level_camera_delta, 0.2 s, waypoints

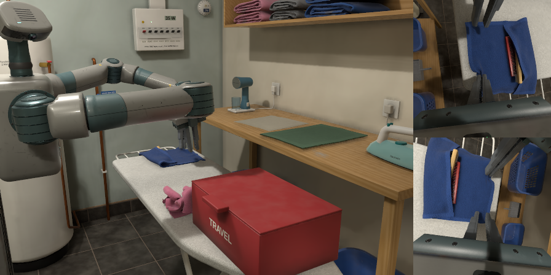R -62 434 1482, 9 96 28, 87 -22 44, 19. L -118 467 1621, -2 95 -31, -88 -17 -45, 4. Base. Camera 1369, 0 25 97, 100 2 0

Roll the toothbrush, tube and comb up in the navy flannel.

R483494504498500497498 L501500500496500508498 B500500500
